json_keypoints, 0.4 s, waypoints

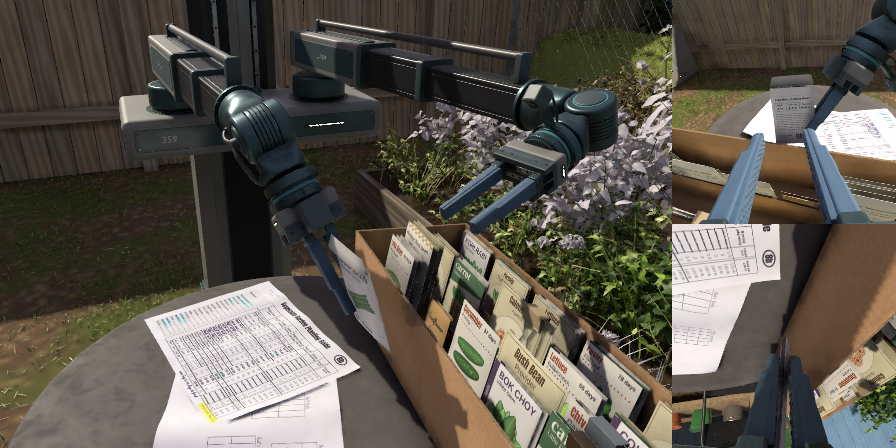R 835 -60 128, 54 30 -79, -13 95 28, 9. L 855 74 229, 19 -91 -36, -98 -20 0, 39. Camera 1365 -288 501, -85 33 -42, 36 93 0
{"right": {"points": [770.3, -96.7, 222.1, 836.7, -74.1, 123.7, 833.1, -46.8, 131.7]}, "left": {"points": [831.6, 183.4, 272.3, 825.6, 67.8, 229.1, 883.6, 79.9, 229.2]}}

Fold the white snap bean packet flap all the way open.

{"right": {"points": [766.0, -70.4, 219.9, 835.0, -61.8, 121.5, 834.2, -41.9, 124.8]}, "left": {"points": [822.3, 283.2, 271.8, 796.1, 163.6, 228.7, 893.3, 183.4, 228.8]}}
